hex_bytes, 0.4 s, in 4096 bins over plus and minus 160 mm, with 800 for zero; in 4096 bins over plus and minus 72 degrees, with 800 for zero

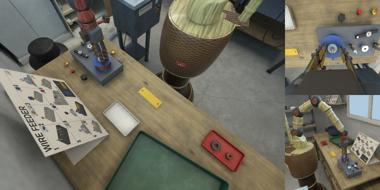R -206 542 484, 0 100 0, -72 -1 70, 49. Camera 1438, 2 90 44, 100 -2 0

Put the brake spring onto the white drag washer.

73A8015D1800800800BEE
